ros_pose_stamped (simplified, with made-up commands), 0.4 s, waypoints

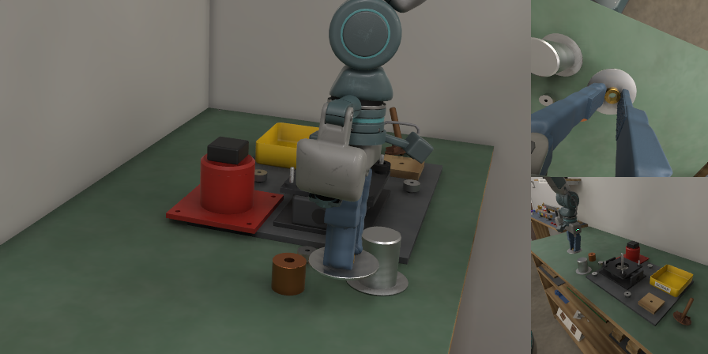R 425 369 86, -4 12 -99, -28 95 13, 23. Camera 40 1086 488, 53 -77 -36, -82 -58 4
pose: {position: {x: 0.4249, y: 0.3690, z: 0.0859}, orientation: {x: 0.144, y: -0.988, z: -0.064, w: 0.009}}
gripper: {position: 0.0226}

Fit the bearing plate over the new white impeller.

pose: {position: {x: 0.4994, y: 0.2488, z: 0.1355}, orientation: {x: 0.144, y: -0.988, z: -0.060, w: 0.008}}
gripper: {position: 0.0000}
